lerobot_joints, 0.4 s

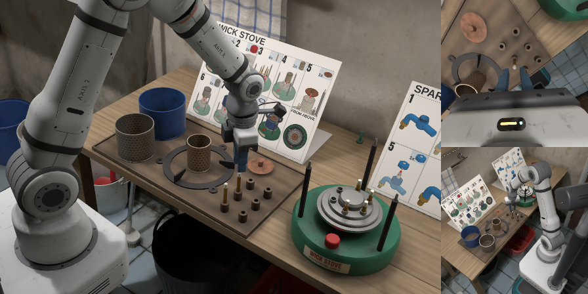R joints 18 22 119 0 38 18, 485 -141 123, 1 -1 -100, -58 -81 0, 23. Torso joints 487. Base. Camera -295 -703 884, 63 50 -60, 64 -76 4
{"j1.pos": 18.3, "j2.pos": 22.2, "j3.pos": 119.4, "j4.pos": -0.4, "j5.pos": 37.6, "j6.pos": 17.6, "grip.pos": 21, "t1.pos": 486.7, "forward.pos": 0.0, "left.pos": 0.0, "turn_left.pos": 0.0}

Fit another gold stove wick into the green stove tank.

{"j1.pos": 18.5, "j2.pos": 24.2, "j3.pos": 119.7, "j4.pos": -0.1, "j5.pos": 35.7, "j6.pos": 17.2, "grip.pos": 21, "t1.pos": 486.7, "forward.pos": -0.2, "left.pos": 0.0, "turn_left.pos": 0.0}
